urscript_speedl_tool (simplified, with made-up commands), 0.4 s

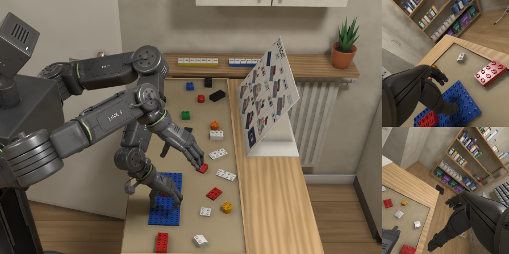R -13 842 897, 0 100 0, 97 0 -25, 81, tips 13 -10 103, 18 89 104, 3 90 105, -11 90 102, -24 88 86. L -64 1097 960, -1 100 1, -100 -1 4, 50, tips 12 -8 104, 20 -70 105, 5 -70 105, -9 -34 54, -18 -33 48. Base. Camera 1172, 1 64 77, 100 -1 0

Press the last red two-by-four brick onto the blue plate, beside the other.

right: speedl(in_tool([-0.001, 0.000, 0.000, 0.00, 0.00, 0.00]), a=5)
right: rq_move(0)
right: set_thumb([0.000, 0.000, 0.000])
right: set_index([0.000, 0.000, 0.000])
right: set_middle([0.000, 0.000, 0.000])
right: set_ring([0.000, 0.000, 0.000])
right: set_little([0.000, 0.000, 0.000])
left: speedl(in_tool([0.171, -0.003, 0.033, 0.00, 0.00, 0.00]), a=5)
left: rq_move(97)
left: set_thumb([0.000, 0.000, 0.000])
left: set_index([0.000, 0.000, 0.000])
left: set_middle([0.000, 0.000, 0.000])
left: set_ring([0.000, 0.000, 0.002])
left: set_little([0.001, 0.000, 0.006])
set_base([0.000, 0.000, 0.000])
